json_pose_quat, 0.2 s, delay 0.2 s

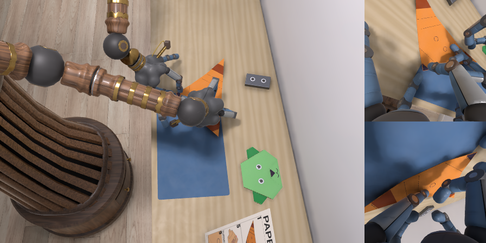R 726 7 16, 24 54 -81, 32 74 59, 14, tips 0 0 179, 34 0 132, 0 34 132, -34 0 132. L 595 66 32, 57 -7 -82, 81 -11 57, 24, tips 0 22 179, 146 0 157, 0 -21 179, -146 0 157. Base. Camera 677 -626 1077, -5 47 -88, 100 -2 -6
{"right": {"position": [0.726, 0.007, 0.016], "rotation": [0.063, 0.192, 0.930, 0.305], "gripper": 0.014, "thumb": [0.000, 0.000, 0.179], "index": [0.034, 0.000, 0.132], "middle": [0.000, 0.034, 0.132], "ring": [-0.034, 0.000, 0.132]}, "left": {"position": [0.595, 0.066, 0.032], "rotation": [0.225, 0.719, 0.628, 0.198], "gripper": 0.024, "thumb": [0.000, 0.022, 0.179], "index": [0.146, 0.000, 0.157], "middle": [0.000, -0.021, 0.179], "ring": [-0.146, 0.000, 0.157]}, "base": [0.000, 0.000, 0.000]}

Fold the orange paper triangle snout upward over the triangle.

{"right": {"position": [0.726, 0.007, 0.015], "rotation": [0.064, 0.192, 0.931, 0.305], "gripper": 0.015, "index": [0.035, 0.000, 0.132]}, "left": {"position": [0.608, 0.065, 0.030], "rotation": [0.226, 0.718, 0.627, 0.198]}}
